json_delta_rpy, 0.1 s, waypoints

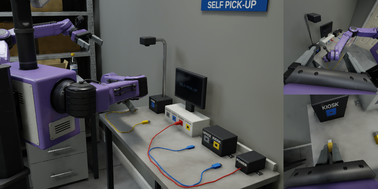R 626 -23 30, 50 -29 -82, -51 -86 0, 15. L 545 163 377, 10 -91 -39, -99 -6 -10, 94. Camera -506 -898 563, 78 55 -30, 58 -81 0

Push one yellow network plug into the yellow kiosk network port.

{"right": {"position": {"x": -5.7, "y": -14.1, "z": 32.6}, "rotation": {"roll": -0.1, "pitch": -0.1, "yaw": 0.1}, "grip": 0.00}, "left": {"position": {"x": -0.4, "y": -0.1, "z": 0.1}}}
